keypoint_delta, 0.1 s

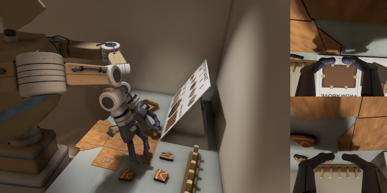R 26 470 523, 48 86 -15, 34 -3 94, 16, tips 0 -17 131, 0 15 131. L 89 479 716, 70 70 -15, 15 6 99, 14, tips 0 15 130, 0 -15 130. Base. Camera 495, 2 41 91, 100 -6 0

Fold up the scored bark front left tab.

R500497496502499506499499498t500502499i500500500 L496486509499500504499502504t500500500i500500500 B500500500
